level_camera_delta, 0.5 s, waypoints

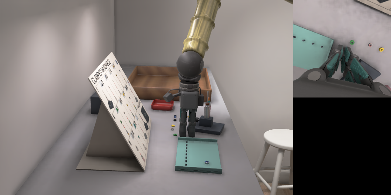R 145 472 1227, 0 100 1, 3 -1 100, 8. Camera 497, 0 28 96, 100 -2 0

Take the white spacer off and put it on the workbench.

R500508501500500500497
